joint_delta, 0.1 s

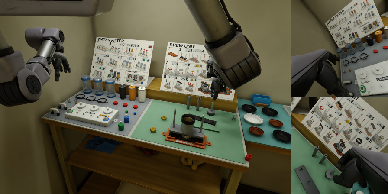R joints -4 37 79 38 -41 1, 442 -542 128, 0 1 -100, 99 -13 -1, 22, tips 15 28 124, 22 65 125, 5 65 125, -11 40 66, -27 38 59. L joints -5 -12 117 -9 -74 -6, 436 224 236, 0 0 -100, -100 0 0, 96, tips 15 12 123, 26 -105 124, 5 -106 125, -16 -106 122, -40 -102 103. Torso joints 720. Base. Camera -415 -207 569, 88 2 -47, 3 -100 1

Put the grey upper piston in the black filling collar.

R585474375534519399501t500500500i500500500m500501501r500500500l500500499 L500501500502499501500 B500500500
